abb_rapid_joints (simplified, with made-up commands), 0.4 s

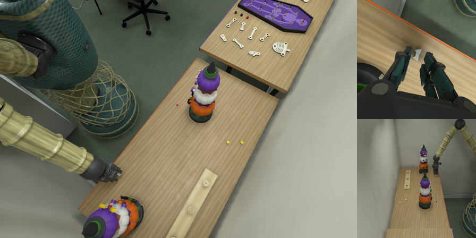R joints 155 31 -34 119 -21 -25 -10, 484 -612 61, 0 0 -100, 26 97 0, 28. Torso joints 501. Base. Camera 809 -649 947, -7 38 -92, 99 15 -1
MoveAbsJ [155.5,30.5,-34.2,119.2,-20.7,-24.7,-10.0], v10, fine, tool0;
g_MoveTo 28.5;
Set_torso [501.1];
Set_base [0.0,0.0,0.0];

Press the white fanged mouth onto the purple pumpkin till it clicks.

MoveAbsJ [152.7,31.8,-33.4,118.9,-21.1,-22.2,-10.1], v80, fine, tool0;
